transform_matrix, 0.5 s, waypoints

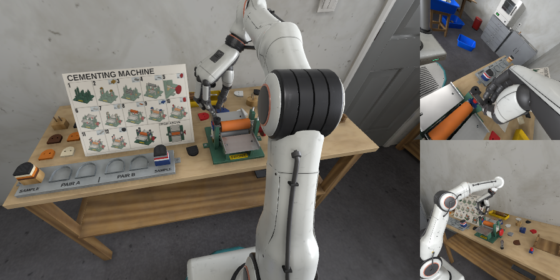R 582 29 174, 0 0 -100, -35 94 0, 13, tips 22 51 176, 34 84 177, 9 86 177, -14 61 79, -31 59 72. Base. Head -10 46. Camera 21 143 588, 69 -12 -72, -17 -99 0
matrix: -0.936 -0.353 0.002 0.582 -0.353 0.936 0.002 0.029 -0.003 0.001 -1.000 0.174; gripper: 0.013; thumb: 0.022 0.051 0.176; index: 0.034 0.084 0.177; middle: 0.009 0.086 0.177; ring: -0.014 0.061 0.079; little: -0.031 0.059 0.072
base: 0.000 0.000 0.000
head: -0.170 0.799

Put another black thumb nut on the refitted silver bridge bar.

matrix: -0.936 -0.353 0.002 0.582 -0.353 0.936 0.002 0.028 -0.003 0.001 -1.000 0.165; gripper: 0.000; thumb: 0.021 0.076 0.166; index: 0.032 0.072 0.173; middle: 0.008 0.070 0.170; ring: -0.014 0.062 0.079
head: -0.167 0.799
